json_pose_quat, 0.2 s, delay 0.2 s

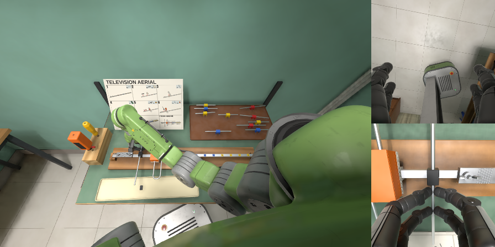R 498 38 71, 1 1 -100, 39 92 1, 0, tips 18 -8 146, 18 8 146, -18 8 146, -18 -8 146. L 20 541 134, 0 0 -100, 96 -28 0, 126, tips 18 74 147, 18 -74 147, -18 -74 147, -18 74 147. Base. Head -25 55. Camera 97 -28 756, 52 -24 -82, -42 -91 0
{"right": {"position": [0.498, 0.038, 0.071], "rotation": [0.003, 0.200, 0.980, 0.004], "gripper": 0.000, "thumb": [0.018, -0.008, 0.146], "index": [0.018, 0.008, 0.146], "middle": [-0.018, 0.008, 0.146], "ring": [-0.018, -0.008, 0.146]}, "left": {"position": [0.020, 0.541, 0.134], "rotation": [0.001, -0.800, -0.599, -0.001], "gripper": 0.126, "thumb": [0.018, 0.074, 0.147], "index": [0.018, -0.074, 0.147], "middle": [-0.018, -0.074, 0.147], "ring": [-0.018, 0.074, 0.147]}, "base": [0.000, 0.000, 0.000], "head": [-0.436, 0.961]}

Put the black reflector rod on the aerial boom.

{"right": {"position": [0.498, 0.038, 0.064], "rotation": [0.002, 0.200, 0.980, 0.003], "thumb": [0.018, 0.002, 0.141], "index": [0.018, -0.007, 0.138], "middle": [-0.018, -0.007, 0.139], "ring": [-0.018, 0.006, 0.139]}}
